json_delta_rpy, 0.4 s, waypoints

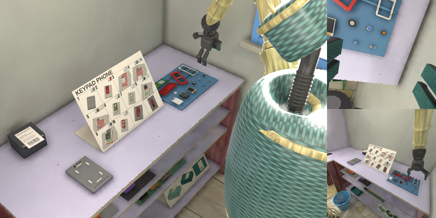R 463 -832 181, 2 -28 -96, -31 -91 26, 112. Camera 111 826 1264, 26 -71 -65, -94 -34 1

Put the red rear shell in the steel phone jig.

{"arm": {"position": {"x": 30.8, "y": 58.1, "z": 4.5}, "rotation": {"roll": 16.5, "pitch": 0.8, "yaw": 2.1}}}
